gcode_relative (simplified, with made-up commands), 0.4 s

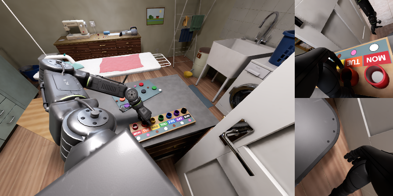R 41 -261 355, -49 -8 -87, 87 -2 -49, 81, tips 13 -10 103, 18 89 104, 3 90 105, -11 90 102, -24 88 86. L 288 293 831, 0 0 -100, -20 98 0, 18, tips 14 -18 90, 14 -60 92, 5 -37 57, -9 -35 51, -18 -34 46. Base. Head 48 47. Camera 104 61 1363, 46 51 -73, 74 -67 0

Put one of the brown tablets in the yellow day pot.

T2 G91 G1 X32.3 Y-27.3 Z20.3 A0.0 B0.0 C0.0 S29.4
T2 M100 (thumb) -0.1 2.5 0.5
T2 M100 (index) -0.5 -3.0 0.0
T2 M100 (middle) 0.0 0.2 3.7
T2 M100 (ring) 0.0 1.2 1.9
T2 M100 (little) 0.2 0.9 2.1
